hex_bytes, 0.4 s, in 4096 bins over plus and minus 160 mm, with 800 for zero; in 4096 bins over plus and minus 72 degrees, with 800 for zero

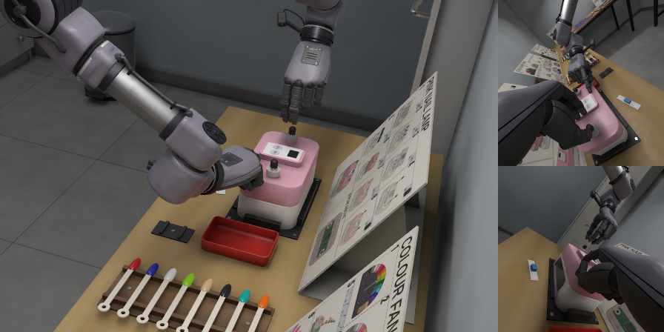R 51 685 1016, 31 87 38, 55 -49 68, 0, tips 32 78 95, 27 113 120, 5 41 64, -11 37 59, -27 36 54. L 143 596 1161, 0 100 0, 29 0 96, 26, tips 15 -26 124, 22 -67 125, 5 -67 125, -11 -40 66, -27 -38 60. Base. Camera 759, 5 53 85, 100 -10 0

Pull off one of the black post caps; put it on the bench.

809800800800800800FFF8008008007F17C38208008008008008008008008008007FE7FA813800800800BA7800800800800800800800800800800800800800800800800800800
